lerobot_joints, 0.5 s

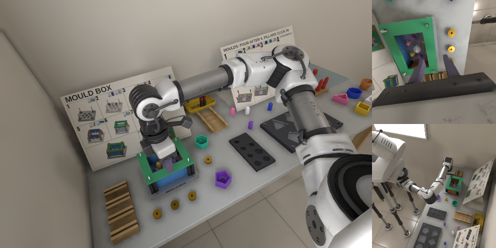R joints 31 107 -80 118 -70 90 -7, 590 214 138, 0 0 -100, -99 -11 0, 45. Torso joints 555. Base. Camera 237 259 597, 70 -25 -67, -43 -90 -11
{"j1.pos": 30.7, "j2.pos": 107.3, "j3.pos": -80.1, "j4.pos": 118.3, "j5.pos": -70.2, "j6.pos": 90.4, "j7.pos": -7.0, "grip.pos": 41, "t1.pos": 554.6, "forward.pos": 0.0, "left.pos": 0.0, "turn_left.pos": 0.0}

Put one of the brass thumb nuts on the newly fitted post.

{"j1.pos": 18.0, "j2.pos": 108.0, "j3.pos": -81.4, "j4.pos": 119.8, "j5.pos": -70.4, "j6.pos": 88.6, "j7.pos": -6.1, "grip.pos": 41, "t1.pos": 554.5, "forward.pos": -0.1, "left.pos": 0.0, "turn_left.pos": 0.0}
